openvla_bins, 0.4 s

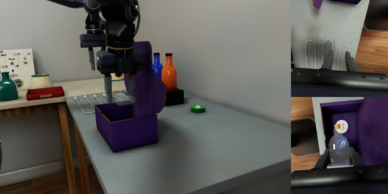R -68 -3 628, -4 92 40, 91 -13 39, 51. L -179 -116 885, 5 98 21, -90 13 -41, 30. Base. Camera 266, -4 -97 -22

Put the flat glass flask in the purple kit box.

127 130 132 129 129 129 98 126 126 131 129 134 130 69 128 128 128
